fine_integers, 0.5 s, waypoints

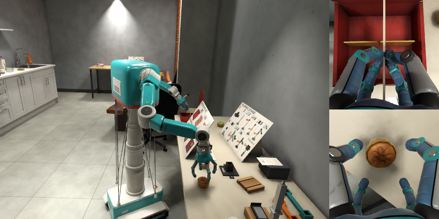R 85 -763 72, 8 -12 -99, -30 -95 9, 84, tips 0 -49 123, 49 0 123, 0 49 124, -49 0 123. L 530 39 105, 55 -32 -77, 11 -89 45, 0, tips 0 7 122, 7 0 122, 0 -7 123, -8 0 122. Base. Camera -521 -1413 700, 46 82 -32, 88 -48 3
8549,-76312,7238,29991,-4477,1420,8439,0,-4894,12343,4927,0,12305,0,4885,12352,-4868,0,12323,53017,3903,10503,25989,3319,7425,22,0,691,12217,736,0,12203,0,-671,12277,-799,0,12199,0,0,0

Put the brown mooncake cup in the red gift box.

8607,-76372,2803,29988,-4446,1406,8481,0,-4912,12342,4907,0,12359,0,4916,12352,-4900,0,12323,53045,3928,10541,25991,3321,7421,0,-100,-1510,10611,-2164,-100,9801,-300,2827,8975,2501,-100,9100,-1,-2,-3
